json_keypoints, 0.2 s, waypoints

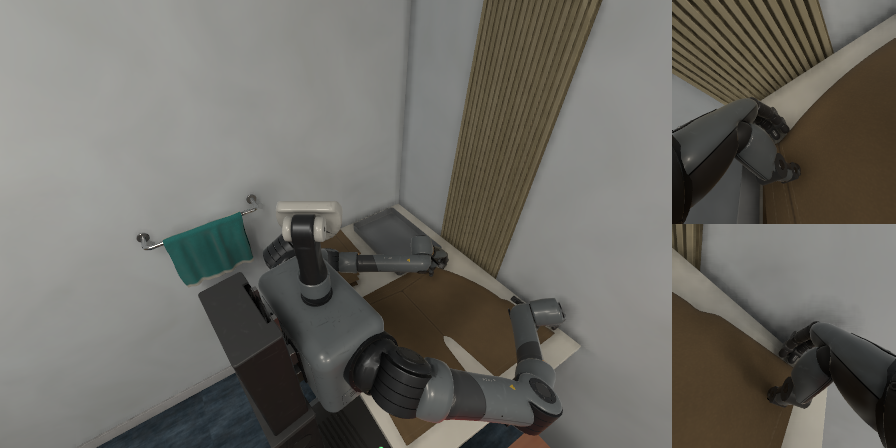R 726 -267 17, -1 0 -100, 100 -2 -1, 51, tips 17 13 124, 27 80 125, 6 81 125, -16 80 121. L 661 123 17, 0 -1 -100, -100 -9 0, 50, tips 17 -13 123, 27 -80 125, 6 -80 125, -16 -80 121. Base. Camera -132 -390 1034, 41 65 -64, 81 -59 -8
{"right": {"points": [726.9, -266.6, 136.9, 690.6, -266.2, 17.2, 761.1, -267.9, 16.6], "thumb": [16.8, 13.1, 123.6], "index": [26.5, 79.8, 124.6], "middle": [5.6, 80.5, 124.6], "ring": [-15.6, 80.2, 121.1]}, "left": {"points": [660.4, 124.6, 137.1, 625.8, 120.2, 17.0, 695.5, 126.6, 17.1], "thumb": [17.0, -13.4, 123.3], "index": [26.6, -79.9, 124.6], "middle": [5.6, -80.0, 124.7], "ring": [-15.6, -80.4, 121.1]}, "base": [0.0, 0.0, 0.000]}

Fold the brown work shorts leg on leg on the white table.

{"right": {"points": [726.2, -266.3, 131.6, 690.1, -266.1, 12.0, 759.9, -267.8, 11.3], "thumb": [17.2, 13.6, 123.7], "index": [26.5, 80.3, 124.6], "middle": [5.6, 80.3, 124.6], "ring": [-15.9, 80.0, 121.1]}, "left": {"points": [661.1, 124.4, 136.0, 626.3, 120.1, 16.0, 696.2, 126.5, 16.1], "thumb": [17.1, -13.2, 123.3], "index": [26.3, -80.3, 124.4], "middle": [5.6, -79.8, 124.7], "ring": [-15.7, -80.6, 121.1]}, "base": [0.1, 0.0, 0.000]}
